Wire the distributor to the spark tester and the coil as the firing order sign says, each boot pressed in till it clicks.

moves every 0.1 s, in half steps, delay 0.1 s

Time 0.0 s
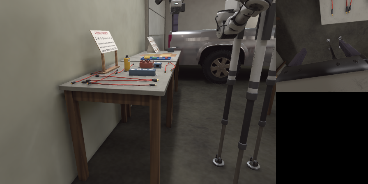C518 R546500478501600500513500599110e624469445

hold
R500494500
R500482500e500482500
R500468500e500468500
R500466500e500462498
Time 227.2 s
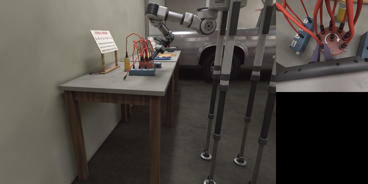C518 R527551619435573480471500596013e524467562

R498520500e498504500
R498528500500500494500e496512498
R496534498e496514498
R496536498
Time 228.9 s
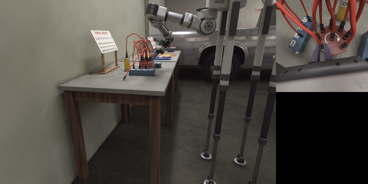C518 R527552619436574480471500596013e524467562

hold
hold
hold
hold
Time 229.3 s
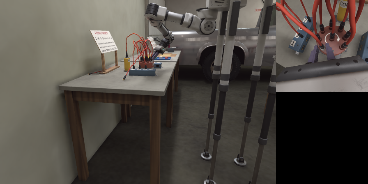C518 R527552619435574480471500596024e524467562

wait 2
R504500500
R508498501
R518492503500502498500
R526486504502504496520
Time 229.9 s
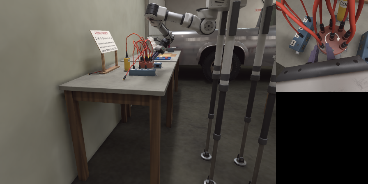C518 R527552619435574480471500596024e524467563

R532476497503508490500e505480482
R533466487503512484500e507470456
R533456468504520472500e508476402
R530448454507528460500e510504346
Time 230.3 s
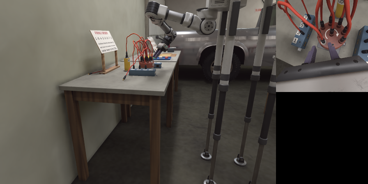C518 R533547619439578485476500597045e525463559

R521442437506536452500e525522307
R514440425502542448500
R502446418498548448500
R491458415496552454500
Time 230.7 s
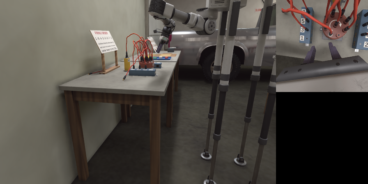C518 R538536608464593499499501600044e530466525

R473478410493558463500e566548379
R455498404490564473500e566532403
R440516401489568481500e561536418
R428528400491572487500e553546432
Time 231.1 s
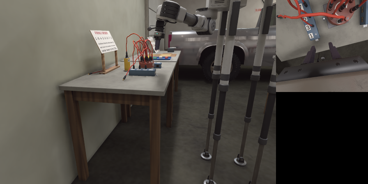C518 R534531590491599504538500592044e543474498

R420534399492574493500e549550444
R418536397492574495500e544540455
R418538399492576497500e535532469
R415538401492576497500e524528480
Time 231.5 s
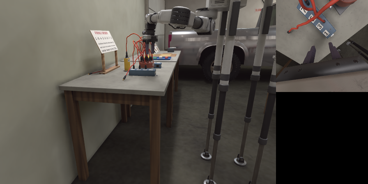C518 R519537570499600502578500563044e554483486

R413540407490576499500e513522489
R410542415490576499500e504518494
R407546433490576501500e485514511
R403550452490574501500
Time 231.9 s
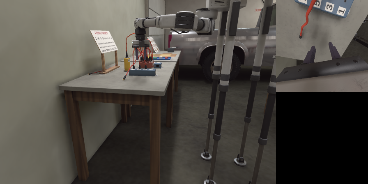C518 R502545551501600497599500515044e558488482

R399556478490574503500
R398558496492572505500
R411560509492564505500
R427558516492552505500
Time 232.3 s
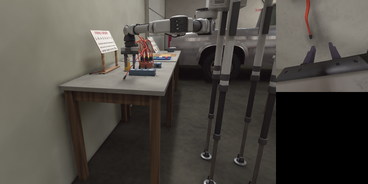C518 R482555544497600492594500465044e550493488

R448548518494538504500
R467536515498524504500
R483522513500514504500
R493514508
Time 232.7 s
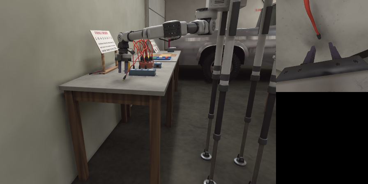C518 R471565547493599490580500441044e544497495

hold
R500502502
hold
hold
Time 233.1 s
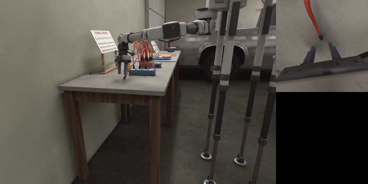C518 R470567548492599490579501438044e543498495

hold
R504506502500500498484
R506512506500500496500
R509520511502500496500
R513526513502500496500
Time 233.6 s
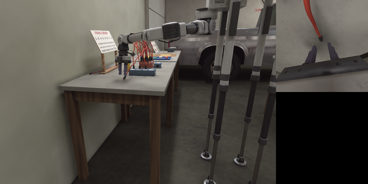C518 R471568548493599491579500438030e543499496

R513528511502500498500
R509524511
R505516508
R504510506
